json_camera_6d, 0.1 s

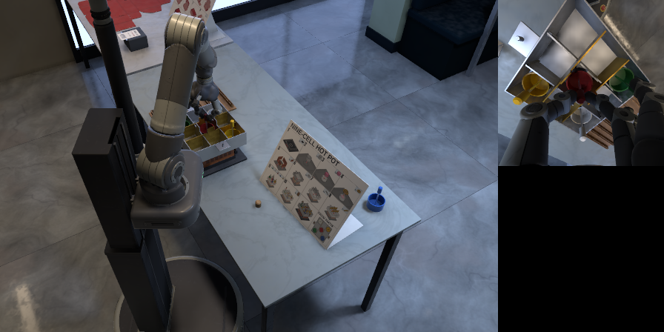R -179 -210 1830, -5 67 74, -94 -28 20, 10, tips 0 -18 176, 30 94 176, 0 15 178, -30 95 176. Base. Camera 2199, 0 -69 -73
{"arm": {"position": [-0.179, -0.210, 1.830], "rotation": [-0.339, 0.684, -0.646, -0.940, -0.279, 0.197], "gripper": 0.010, "thumb": [0.000, -0.018, 0.176], "index": [0.030, 0.094, 0.176], "middle": [0.000, 0.015, 0.178], "ring": [-0.030, 0.095, 0.176]}, "base": [0.000, 0.000, 0.000]}

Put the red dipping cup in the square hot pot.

{"arm": {"position": [-0.179, -0.205, 1.836], "rotation": [-0.338, 0.686, -0.644, -0.940, -0.279, 0.196], "gripper": 0.000, "thumb": [0.000, -0.009, 0.172], "index": [0.030, 0.094, 0.176], "middle": [0.000, 0.001, 0.172], "ring": [-0.030, 0.095, 0.176]}, "base": [0.000, 0.000, 0.000]}
